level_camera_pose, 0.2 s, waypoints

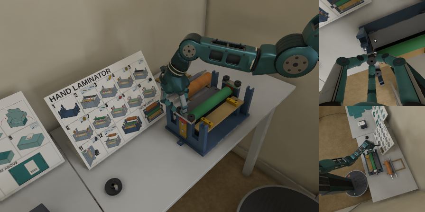R 35 538 598, 14 99 -2, 98 -14 -14, 22, tips 0 -20 152, 17 10 152, -16 9 151. Base. Camera 695, -5 66 75, 100 7 0
R509635400514599498598486486022t500500500i500500500m500500500 B500500500

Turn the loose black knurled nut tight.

R509634400514599498598486489008i499500500m500499500
